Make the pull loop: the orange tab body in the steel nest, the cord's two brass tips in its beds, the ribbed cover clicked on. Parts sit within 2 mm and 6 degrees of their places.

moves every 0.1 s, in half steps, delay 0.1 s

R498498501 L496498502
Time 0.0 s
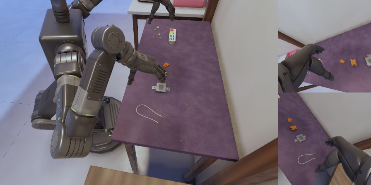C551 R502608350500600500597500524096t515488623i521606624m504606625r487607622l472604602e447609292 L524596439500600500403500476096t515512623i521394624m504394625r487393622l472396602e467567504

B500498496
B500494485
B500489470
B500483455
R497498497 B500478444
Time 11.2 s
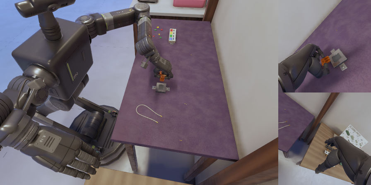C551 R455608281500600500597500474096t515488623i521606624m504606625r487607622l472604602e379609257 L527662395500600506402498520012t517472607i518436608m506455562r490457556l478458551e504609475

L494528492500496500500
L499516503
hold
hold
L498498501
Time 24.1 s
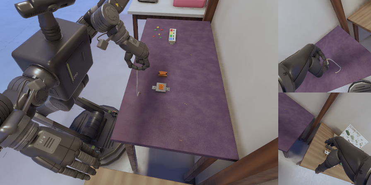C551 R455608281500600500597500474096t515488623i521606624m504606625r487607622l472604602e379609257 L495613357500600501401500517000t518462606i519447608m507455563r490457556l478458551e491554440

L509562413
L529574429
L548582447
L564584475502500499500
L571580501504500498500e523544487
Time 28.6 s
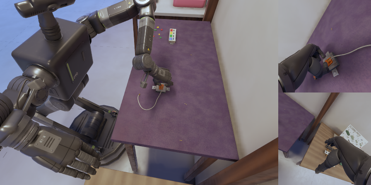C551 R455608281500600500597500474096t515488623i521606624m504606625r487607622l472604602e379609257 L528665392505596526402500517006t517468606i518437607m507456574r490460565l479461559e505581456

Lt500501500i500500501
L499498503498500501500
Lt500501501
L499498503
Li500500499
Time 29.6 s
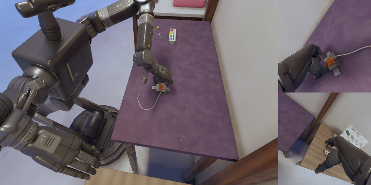C551 R455608281500600500597500474096t515488623i521606624m504606625r487607622l472604602e379609257 L528664393504597522402500517006t518468606i518437607m507456574r490460566l479461559e504580457

hold
L491486500498504501500
L476476496496510502500
L445478485489520505500e491486519
L415490477484530509500e493494519
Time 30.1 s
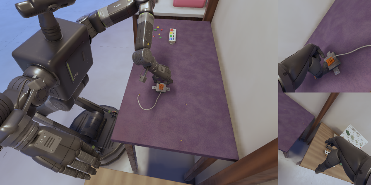C551 R455608281500600500597500474096t515488623i521606624m504606625r487607622l472604602e379609257 L525661392504598520402499522006t518468606i518437607m507456574r490460566l479461559e503579460

L397496472480538509500e495500522
L394502469480540509500
L399512471481538506500
L417522476483532506500
L449534488488520503500
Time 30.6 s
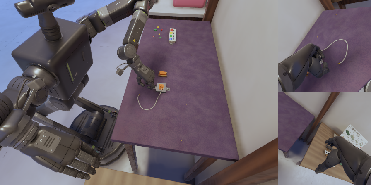C551 R455608281500600500597500474096t515488623i521606624m504606625r487607622l472604602e379609257 L498663383501600502416500554006t518468606i518437607m507456574r490460566l479461559e504582463

L479536497495508502500
L494526501e507516490
hold
hold
hold
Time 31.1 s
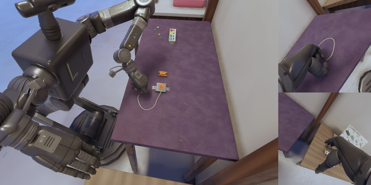C551 R455608281500600500597500474096t515488623i521606624m504606625r487607622l472604602e379609257 L495669382500600500418500557006t518468606i518437607m507456574r490460566l479461559e505587462

hold
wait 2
L504508498500496500500
L506518495500494500500
L505522496500494500500
L502518499
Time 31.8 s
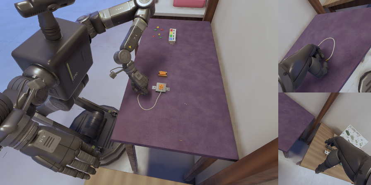C551 R455608281500600500597500474096t515488623i521606624m504606625r487607622l472604602e379609257 L496671381500600500416500555006t518468606i518437607m507456574r490460566l479461559e506589460

L501510502
hold
Lt500497500i500502501
Lt500495500i500504501
hold
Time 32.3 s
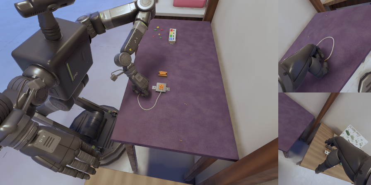C551 R455608281500600500597500474096t515488623i521606624m504606625r487607622l472604602e379609257 L496673381500600500416500554004t518467606i518438607m507456574r490460566l479461559e507590459

Li501504500
L497502503i501505500
Lt500499500
Lt500499500i500504501
Lt500498500i500504501
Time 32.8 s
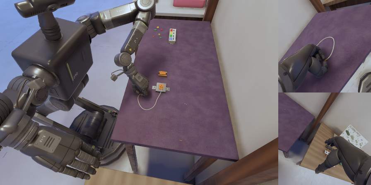C551 R455608281500600500597500474096t515488623i521606624m504606625r487607622l472604602e379609257 L496673381500600500416500554000t518463606i519445607m507456574r490460566l479461559e507590459

Lt500497500
Lt500500499i500500499
Lt500498498i500502498m500500499r500500499l500500499
Lt500497498m500500497r500500497l500500498
Li501504499l500500497
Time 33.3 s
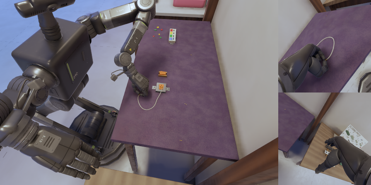C551 R455608281500600500597500474096t515488623i521606624m504606625r487607622l472604602e379609257 L496673381500600500416500554000t518462606i519446607m507456573r490460564l479461558e507590459

Lt501496498m500500497r500500497
Li501505498m500500497r500500497l501499498
Lt501495498m500500497l501499498
Lm500500497r500500497l501499498
Li501505497m500500497l500500498
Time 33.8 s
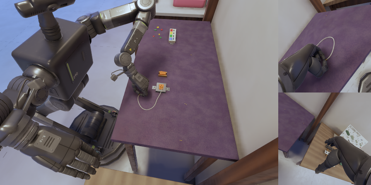C551 R455608281500600500597500474096t515488623i521606624m504606625r487607622l472604602e379609257 L496673381500600500416500554000t518462606i519446607m507456568r490460561l479460555e507590459

L497494503m500500497r500499497l500500498
L497480503
L503460501m500500497l500499498
L508448503502496499500e488454508
L528448509505488498500i500506497m500499498r500499499
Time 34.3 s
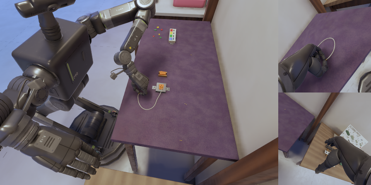C551 R455608281500600500597500474096t515488623i521606624m504606625r487607622l472604602e379609257 L496668381500600500416500554000t518462606i520446607m507456564r490459557l478459552e505585461

L555462519510478498500
L580478527514470496500
L596490533515464495500t500494497r499499499l500499499e495486494
L596500533516464493500e500488485
L588506528515466493500e503498479
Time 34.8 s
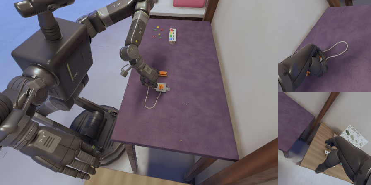C551 R455608281500600500597500474096t515488623i521606624m504606625r487607622l472604602e379609257 L516661388502599512405498530000t518462606i519447608m507455562r490458556l478458551e503579461

L565514521512474492500e509508476
L535524515e507514481
L512522508503496497500
hold
L498502501
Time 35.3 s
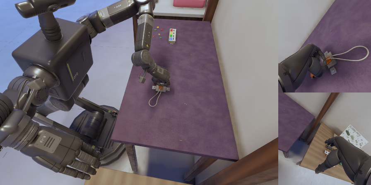C551 R455608281500600500597500474096t515488623i521606624m504606625r487607622l472604602e379609257 L525666391503598518402500518000t518462606i519447608m507455562r490458556l478458551e505582458

hold
hold
hold
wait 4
L499506503
L497514503
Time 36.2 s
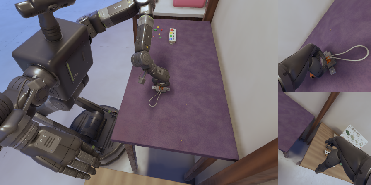C551 R455608281500600500597500474096t515488623i521606624m504606625r487607622l472604602e379609257 L525667391504598518402500518000t518462606i519447608m507455562r490458556l478458551e505582457

hold
L498504501t501496498i501505497r500499500
Lt500499499i500502499r500499500
Lt500501500i500499500r500501500
Lt500501500i500498500r500501500
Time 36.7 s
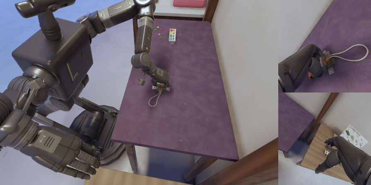C551 R455608281500600500597500474096t515488623i521606624m504606625r487607622l472604602e379609257 L525668391504598518402500518000t518463606i519447607m507455562r490457556l478458551e505583457

Lt500502500i500497500
Lt500503500i499497500
L499498503t500505500i499493500m500501502r500500501l500501501
Lt500503500i499492500m500501506r500501504l501503503
L499498503i499494501m500502507l500501504
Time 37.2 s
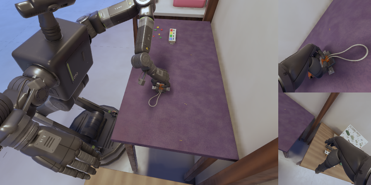C551 R455608281500600500597500474096t515488623i521606624m504606625r487607622l472604602e379609257 L525668391504598518402500518004t518467606i518439607m507456565r490459557l478459552e505583457

Li500498501m500501507r500501507l501502504
L499496503i500501500m499500506l501501505
L500488504498500501500r500500504
L501480506496500502500t500501500r500500502l500500503
L501480511492500501500r500500502
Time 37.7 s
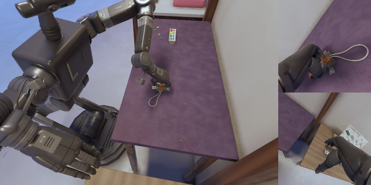C551 R455608281500600500597500474096t515488623i521606624m504606625r487607622l472604602e379609257 L525666391503599517402500518005t518468606i518438608m506457573r490460565l479461559e505582459

L500484515490500502500
L500490513
hold
hold
L500498500
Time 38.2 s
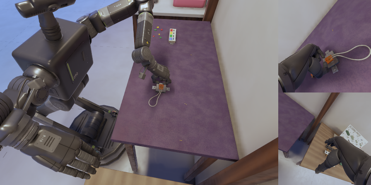C551 R455608281500600500597500474096t515488623i521606624m504606625r487607622l472604602e379609257 L525664393502599513402500518005t517468606i518438608m506457573r490460566l478461559e504582463

hold
hold
hold
L501488513497500499500
L504480529496500500500t500503500i500497500
L510482561492498501500t499509501i499492500e474496578
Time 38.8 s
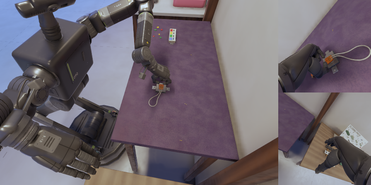C551 R455608281500600500597500474096t515488623i521606624m504606625r487607622l472604602e379609257 L526662395502599512402500518006t517469606i518437608m506457573r490460566l478461559e503581467

L515492590488498503500t499513501i498487500m500500501e459510609
L519496604484498503500t498512501i498488500e445530630
L518502597486500502500e442550623
L513510571489500501500
L507520539t500501500
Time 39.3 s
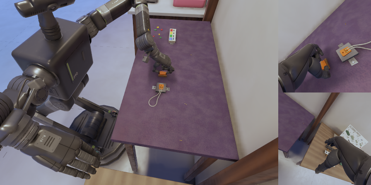C551 R455608282500600500597500474096t515488623i521606624m504606625r487607622l472604602e379609257 L530662415500600501401500517028t516483607i516423608m506457574r490460566l478461559e490589495

L502514514
hold
hold
L498500501
hold
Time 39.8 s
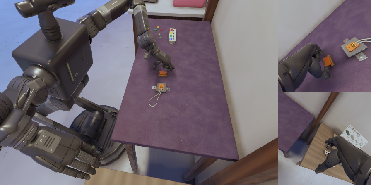C551 R455608281500600500597500474096t515488623i521606624m504606625r487607622l472604602e379609257 L530665418500600500401500517028t516483607i516423608m506457574r490460566l478461559e489591496

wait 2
L501508502
L502518504
L502522504
L501518502498502501500
L501510502
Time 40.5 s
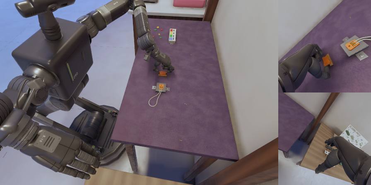C551 R455608281500600500597500474096t515488623i521606624m504606625r487607622l472604602e379609257 L531668419500600500401500517028t516483607i516423608m506457574r490460566l478461559e490593496

L501504502500500500500
hold
Lt501496499i501503500
Lt501494499i501505500
Li501505500
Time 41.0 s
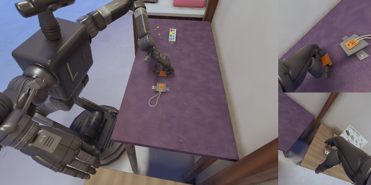C551 R455608281500600500597500474096t515488623i521606624m504606625r487607622l472604602e379609257 L531669419500600500402500517024t517480606i517425608m506457574r490460566l478461559e490593496

Li500505500
Li500505500
Lt500499500i500505500
Lt499503500i500501499
Lt500500499i501502499m500500499r500500499
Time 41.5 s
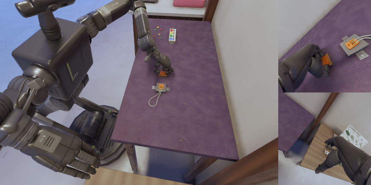C551 R455608281500600500597500474096t515488623i521606624m504606625r487607622l472604602e379609257 L531669419500600500402500518019t517478606i517431608m506457574r490460566l478461559e490593496

Lt500498499m500500497r500500497l501499498
Lt500496499i500504499
Lt500497500i500504499m500500497r500500497l501500497
Lt500497500i500506499m501500497r500500497l500500498
Lt500496499i501506498m501500497l500500498
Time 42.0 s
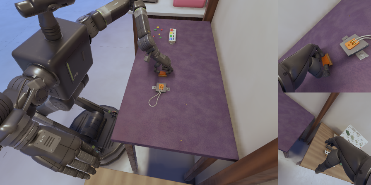C551 R455608281500600500597500474096t515488623i521606624m504606625r487607622l472604602e379609257 L531669418500600500402500518018t516477606i517431608m506457570r490460562l479460556e490593496

Li501507498m500500497r500500497l500500498
L499490503t500495498i501508497m500500497l500499498
L500472500500502500500m500500497r500499497l501499498
L499460494500514500500
L498460481500532500500m500499497r500499498l500499498e489482509
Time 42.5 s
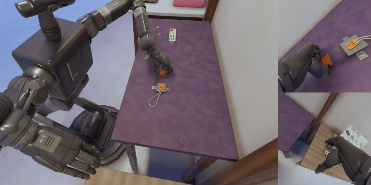C551 R455608281500600500597500474096t515488623i521606624m504606625r487607622l472604602e379609257 L531666418500600500402500519018t517477607i517431608m507457566r490459559l479459553e489591497

L495472469500548500500e493484508
L494486463500558500500e497492503
L493496461498562501500m500499499r500499499l500500499e501508502
L493498461497562499500
L493498461499562498500
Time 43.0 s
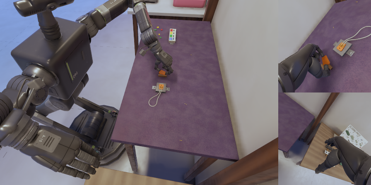C551 R455608281500600500597500474096t515488623i521606624m504606625r487607622l472604602e379609257 L529661409499600500423500564019t517477607i517431608m507455563r490458557l478458551e488590497

L493498461499564498500
L493500461500564500500
L493500461500564500500
L493498461500564500500
L493498461498562501500
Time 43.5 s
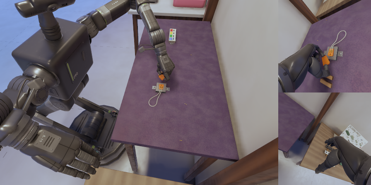C551 R455608281500600500597500474096t515488623i521606624m504606625r487607622l472604602e379609257 L528661399500600501469499595019t517477607i517431608m507455563r490458556l478459551e494591491

L492498464498562501500
L493500466497560499500
L494506472499548498500
L494520483499528498500e518520472
L498524495500514500500e509510485
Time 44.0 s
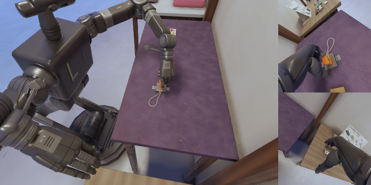C551 R455608281500600500597500474096t515488623i521606624m504606625r487607622l472604602e379609257 L527662391500600500511500599019t517477607i517431608m507455563r490458556l478459551e500598483

L498514501
hold
hold
hold
hold
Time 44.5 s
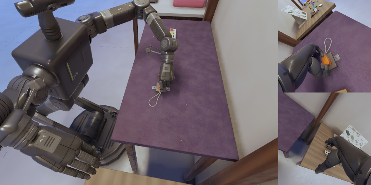C551 R455608281500600500597500474096t515488623i521606624m504606625r487607622l472604602e379609257 L526665390500600500514500599019t517477607i517431608m507455563r490458556l478459551e500599482

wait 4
L501504502502502504500
L501508502502504505500
L501508502502502505500
L499504503
L499502503
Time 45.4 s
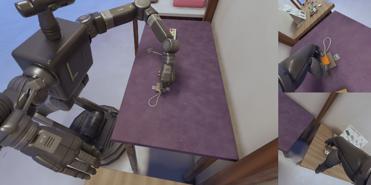C551 R455608281500600500597500474096t515488623i521606624m504606625r487607622l472604602e379609257 L527667390496600501516499599019t517477607i517431608m507455563r490458556l478459551e501600480

L498502501
L499502503
L499502503
hold
hold
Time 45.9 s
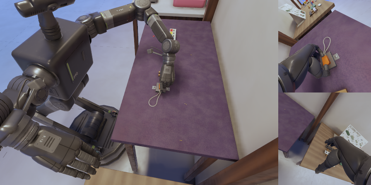C551 R455608281500600500597500474096t515488623i521606624m504606625r487607622l472604602e379609257 L527667390496600501516499599019t517477607i517431608m507455563r490458556l478459551e501600480

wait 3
Lt500498499i501504498
Lt500501500i500501500
Li500499500
Lt500502500i500498500
Lt500503500i500497500
Lt499503500i499497500
Lt499505500i499494500m500501504r500501502l500500502
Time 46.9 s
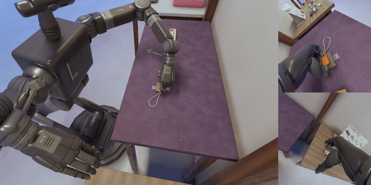C551 R455608281500600500597500474096t515488623i521606624m504606625r487607622l472604602e379609257 L527668390496600502516499599025t516481607i516427608m507455563r490458556l478459551e501600480

Lt499503500m500501506r500502506l500501503
Lt500502500m500500506l501502506
Lm500500506
L500492504m500501505r500500502l500500503
L501482511499500498500m500501504r500500502l500500502
